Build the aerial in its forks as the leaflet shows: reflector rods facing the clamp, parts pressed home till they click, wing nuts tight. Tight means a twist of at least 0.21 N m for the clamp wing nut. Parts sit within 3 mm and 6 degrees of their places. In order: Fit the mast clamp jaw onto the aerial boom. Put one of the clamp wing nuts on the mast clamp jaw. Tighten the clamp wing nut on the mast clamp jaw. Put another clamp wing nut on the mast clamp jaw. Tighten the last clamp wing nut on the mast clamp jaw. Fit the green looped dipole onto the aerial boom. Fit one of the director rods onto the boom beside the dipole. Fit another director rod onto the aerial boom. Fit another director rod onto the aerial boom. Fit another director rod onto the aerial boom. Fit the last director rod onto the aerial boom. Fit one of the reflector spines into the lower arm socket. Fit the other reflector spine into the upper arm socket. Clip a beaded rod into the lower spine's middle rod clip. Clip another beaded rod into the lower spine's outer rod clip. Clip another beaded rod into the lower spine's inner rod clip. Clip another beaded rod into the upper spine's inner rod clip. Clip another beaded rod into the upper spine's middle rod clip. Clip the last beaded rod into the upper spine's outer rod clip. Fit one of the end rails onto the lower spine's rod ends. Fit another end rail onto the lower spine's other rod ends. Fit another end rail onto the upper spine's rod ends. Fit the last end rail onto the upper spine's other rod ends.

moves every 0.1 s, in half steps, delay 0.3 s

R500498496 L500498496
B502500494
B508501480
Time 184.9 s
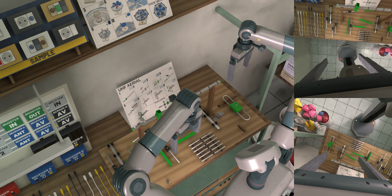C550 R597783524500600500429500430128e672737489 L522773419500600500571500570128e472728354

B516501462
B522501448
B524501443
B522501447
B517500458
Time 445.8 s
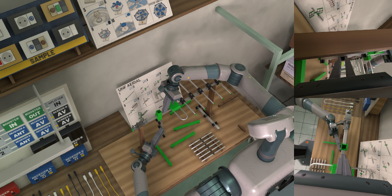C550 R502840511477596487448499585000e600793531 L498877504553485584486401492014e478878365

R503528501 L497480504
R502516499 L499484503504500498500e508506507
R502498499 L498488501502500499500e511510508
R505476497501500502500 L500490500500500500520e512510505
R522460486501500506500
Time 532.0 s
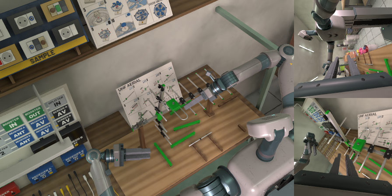C550 R534819497422560483531561572020e666777539 L482823434598513511487599492034e452844356

R582600472512466519500
R566614471520470517500e561584478
R552622474524474517500e542574481
R534628478531476516500e519566488
R521628485534478514497
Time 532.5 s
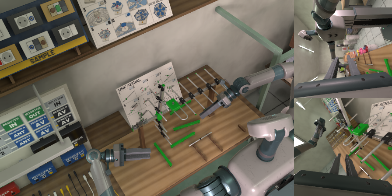C550 R552836493422552466505561579020e686793536 L483823434598514511487599492034e452844356

R508624494540482513500
R504614503544484511500
R500600513545484509500
R499586521545484509500e477518507
R503572528544484507500e474496511
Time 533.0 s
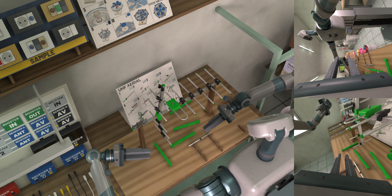C550 R558866490422552466484536592017e691811533 L482823434598514511487599492034e452844356

R507562532545484504500e473480514
R512550537544482502500e476468514
R516546541544480502500e476460514
R520544544543478501500e472450516
R524544544542478499500e468446516
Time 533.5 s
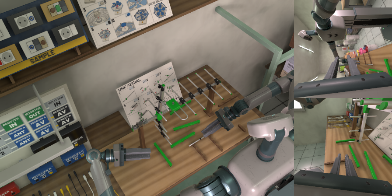C550 R558882496423558474472504596017e686811535 L482823434599513511487599492034e452844356

R524546544539476498500e463448516
R524550539537474497500e465456515
R520544530528478497500e462468513
R514534520520484499500e469482509
R510520511511490499500e480490505
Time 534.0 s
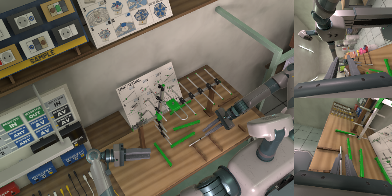C550 R562891504426564480457479588017e682803537 L482823434599513511487599492034e452844356

R504508504506496499500e487492505
Re492498502
hold
hold
hold
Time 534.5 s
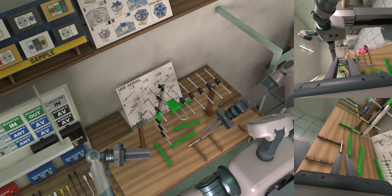C550 R564896508428567480449469580017e678799538 L482823434599514511487599492034e452844356

hold
R499510498
R497522499500502500500
R496536497
R497544499e485538501
R499542498
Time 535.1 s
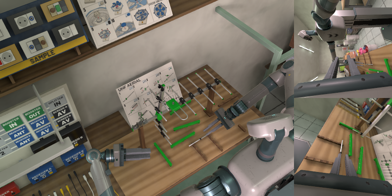C550 R564897508429567481449469580017e678800539 L482823434599513511487599492034e452844356

R502534499
R502520499
hold
hold
R502500499500500500483
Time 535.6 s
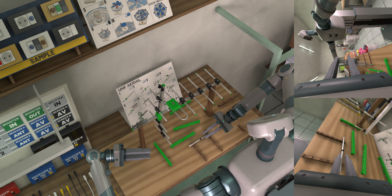C550 R563905508429567481450469581017e676807538 L482823434599513511487599492034e452844356

hold
hold
R500498500
hold
hold
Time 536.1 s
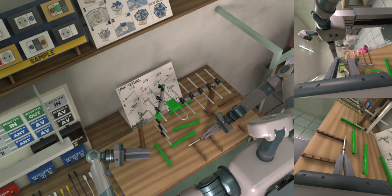C550 R563907508429567481450469581007e676808538 L482823434599514511487599492034e452844356

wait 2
R500488500
R499474498
R494452492e488458506
R484438481498500501500e484452508
R463428463496502502500e467460510
R443426446495502503500
R428428429493502504500
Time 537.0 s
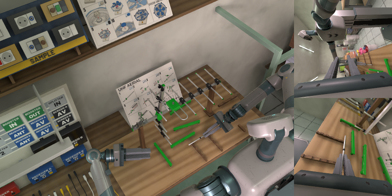C550 R563903508428567481450469581007e675805539 L482823434599513511487599492034e452844356

R419430420491504505500
R416432415491506505500
R415432413493506504500
R416432415493508504500
R415430416492508502500
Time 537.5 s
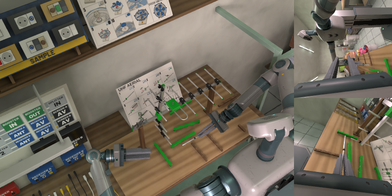C550 R551888497427566480452472583007e665800541 L482823434599513511487599492034e452844356

R415428420492510502500e386502497
R415426424491512500500e385494494
R414422432491514500500
R413416439491516500500
R412412450491518500500
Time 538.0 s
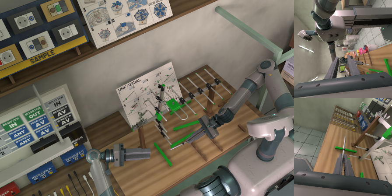C550 R530873478425564481458477588007e639801542 L482823434599513511487599492034e452844356

R413406461490522498500
R415400478489524496500
R419394494489528496500
R425390511489532496500e435420466
R432388525487536497500
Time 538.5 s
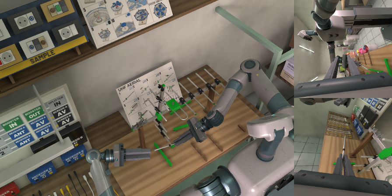C550 R512857467424563485468483593007e619794538 L482823434599513511487599492034e452844356

R439386535488540499500
R447386542488542499500
R455390543488544499500
R463396541487544500500
R469402536487544502500
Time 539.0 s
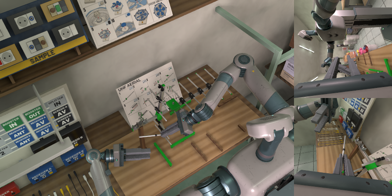C550 R495832471424565500494493600007e604773530 L482823434599513511487599492034e452844356

R475408531487546502500
R479414524488546504500
R482420522488546504500
R486424525489546505500
R492428529488546504500
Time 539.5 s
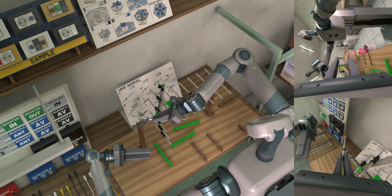C550 R487813478427566516523501597007e600761524 L482823434599513511487599492034e452844356

R498432537488546504500
R508436543488546504500
R524442551491546505500
R540450556490546503500
R558460556492544502500
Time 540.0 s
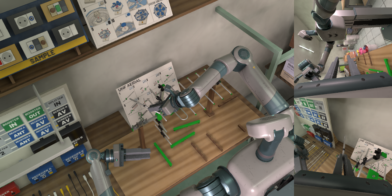C550 R484797484434567534554511584007e594751516 L482823434599513511487599492034e452844356

R572472549493542499500
R568484537496532500500
R555492524497524499500
R533498512
hold
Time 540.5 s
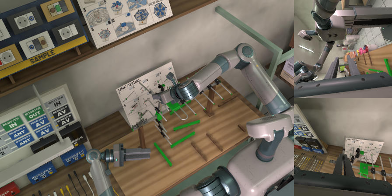C550 R493787496448569550579518559007e598743514 L482823434599513511487599492034e452844356

R507498501
hold
hold
hold
hold
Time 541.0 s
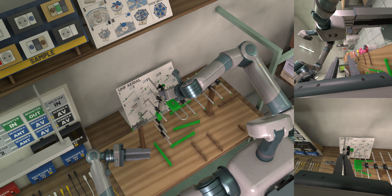C550 R498787499452569554584517552007e599742514 L482823434599513511487599492034e452844356

R511498504497500499500
R519500506496500497500
R525502510
R526502511
R523502511
R521502510
hold
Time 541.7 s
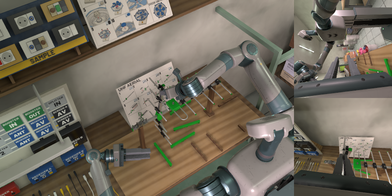C550 R501787500453571553584517552007e602743516 L482823434599513511487599492034e452844356

hold
hold
hold
hold
R507496501500500500513
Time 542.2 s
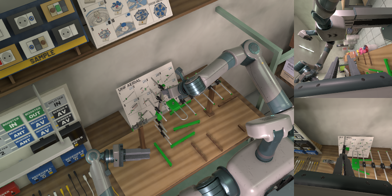C550 R503788501452571552583518553007e604743517 L482823434599513511487599492034e452844356

R504496500
hold
hold
R502496495
R505492493
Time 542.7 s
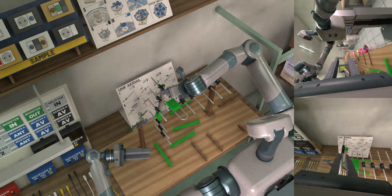C550 R504787502452571552583518553020e604743518 L483823434599514511487599492034e452844356

R511486490
R514484488
R516482487
R513482487
R513482487
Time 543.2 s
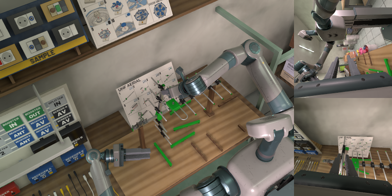C550 R504786500452571552583518552020e604742517 L482823434599513511487599492034e452844356

R514482488e505486493
R515484495
R514486502
R514490511499502503500
R514494518500502504500
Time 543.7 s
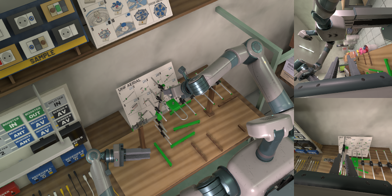C550 R506783498452571552583518553020e605740516 L482823434599513511487599492034e452844356

R514496524500502504500
R513496525500502504500
R513496525497502504500
R513496525497504504500
R513496525498504505500
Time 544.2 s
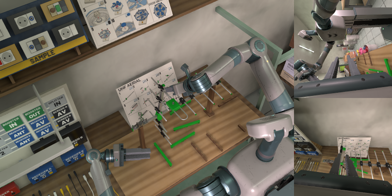C550 R509782502451570552583520552020e609740518 L482823434599513511487599492034e452844356

R514496527
R521500537498502505500
R529504553497502508500
R542516573494504510500
R552528593493502513500
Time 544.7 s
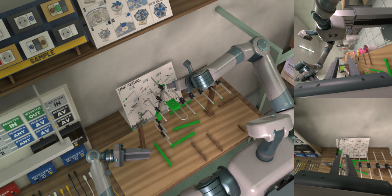C550 R510781507450569552584522550020e612741520 L482823434599513511487599492034e452844356

R553544605490500512500
R551556609488498511500
R541568607485496510500e593586551
R530578604484494508500
R519584600483492506500
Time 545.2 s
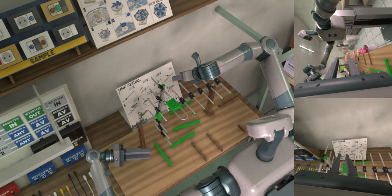C550 R519787524446568549582531547020e627750530 L482823434598513511487599492034e452844356

R512590599480492505500
R503592599479494504500
R499594599478494505500
R493592598477494503500
R491594597477496503500
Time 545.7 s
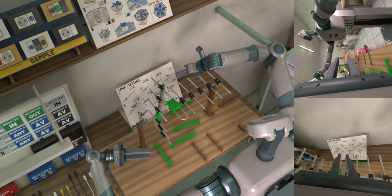C550 R523804546440571537578541546020e645769539 L482823434598513511487599492034e452844356

R487594594475498504500
R486596592472500503500
R488596591468502503500
R492598589466504504500
R495600583462508504500e446562496
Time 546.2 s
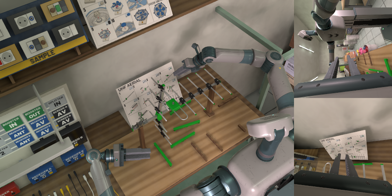C550 R521827569438576520576551539020e646789542 L482823434598514511487599492034e452844355

R500598576460512505500e438562493
R506592564459514503500
R513586552457516504500
R519580537457518504500
R523572527457522504500
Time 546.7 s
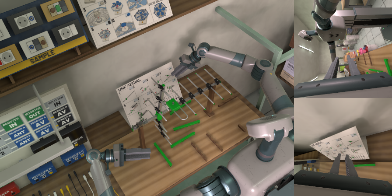C550 R519846586437578503576561521020e638800542 L482823434599513511487599492034e452844356

R523564515459522503500
R527558509459524503524
R529552499459524503500
R530548494458524506500
R529542487460524505500
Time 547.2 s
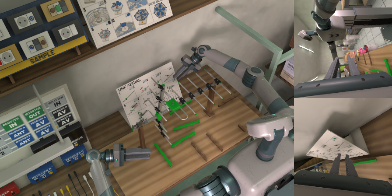C550 R523863593434574487576565490020e627811540 L482823434599514511487599492034e452844355

R528540484460526505500
R526536480459526503500
R524536477459526503500
R521534476459524503500
R518532473459524503500e521534492
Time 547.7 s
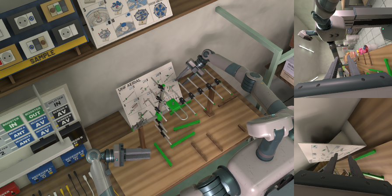C550 R529874591428566478568558455044e629821538 L482823434599513511487599492034e452844355

R514532470459526503500e524534494
R513532469458526501500
R510534466458526501500
R507536465460526500500
R505540462461526498500
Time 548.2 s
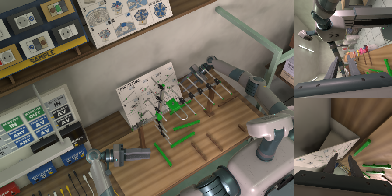C550 R532881586423558473557543430044e634827537 L482823434599513511487599492034e452844355

R505542457460526496500
R506546454461524493500
R508548453462522492500
R509540460471516492500
R508530471481510494500
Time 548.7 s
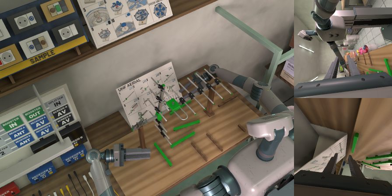C550 R532889579419551472541518411044e642836535 L482823434599513511487599492034e452844355

R505514484489506496500
hold
hold
hold
hold
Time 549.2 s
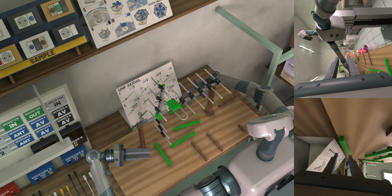C550 R533897572418550472533500405044e647842532 L482823434599513511487599492034e452844355

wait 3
R500508496
R496520493502500499500e484504499
R496536493
R497542495
R501542497
R501534497
R501522497
